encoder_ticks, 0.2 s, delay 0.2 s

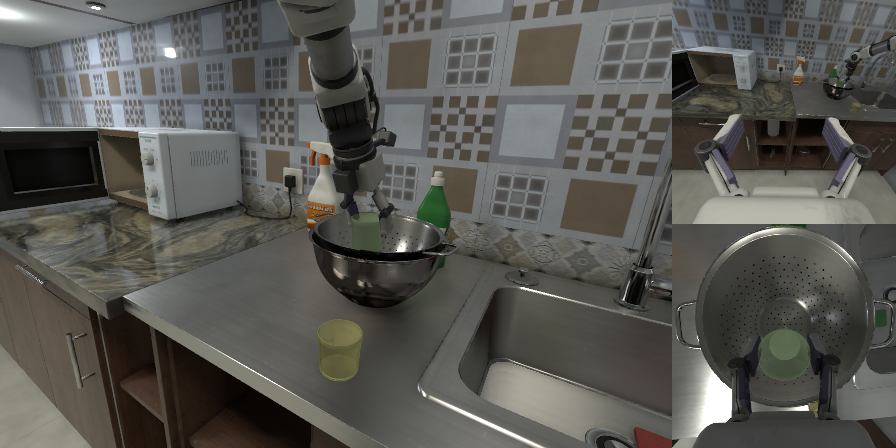R joints 110 29 45 -28 -42 -141, 718 -614 154, 26 -32 -91, -77 -64 0, 58. L joints 155 60 126 86 -35 12, 540 276 337, 67 -74 -7, -73 -68 4, 96. Torso joints 783. Camera 154 -430 327, 94 -20 -29, -20 -98 3
3304,2376,2565,1735,1566,438,58,3809,2727,3484,3023,1655,2188,96,783

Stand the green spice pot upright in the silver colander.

3219,2370,2533,1772,1617,432,54,3810,2729,3485,3022,1656,2188,96,783
